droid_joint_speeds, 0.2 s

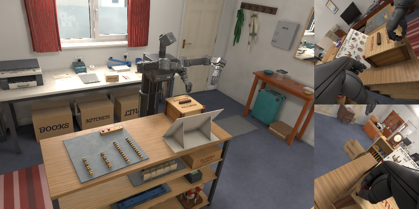R joints 114 -4 -102 119 67 -80 114, 349 134 205, 3 1 -100, 97 25 3, 9, tips 12 28 104, 17 47 105, 3 52 106, -10 44 102, -23 46 92. L joints 107 84 -89 107 118 -76 -34, 434 339 298, 0 0 -100, -52 85 0, 81, tips 13 10 103, 18 -89 104, 3 -90 105, -11 -90 102, -24 -88 86. Torso joints 774. Base. Camera 1796 -1124 1079, -73 48 -48, 50 86 9

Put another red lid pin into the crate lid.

[-0.04, -0.02, -0.04, -0.01, -0.05, 0.01, 0.03, 1.00, 0.000, 0.000, 0.000, 0.000, 0.000, 0.000, 0.003, -0.004, -0.006, 0.000, 0.000, 0.000, 0.000, 0.000, 0.000, 0.00, 0.00, 0.00, 0.00, 0.00, 0.00, 0.00, 0.00, 0.000, 0.000, 0.000, 0.000, 0.000, 0.000, 0.000, 0.000, 0.000, 0.000, 0.000, 0.000, 0.000, 0.000, 0.000, 0.000, 0.000, 0.000, 0.00]
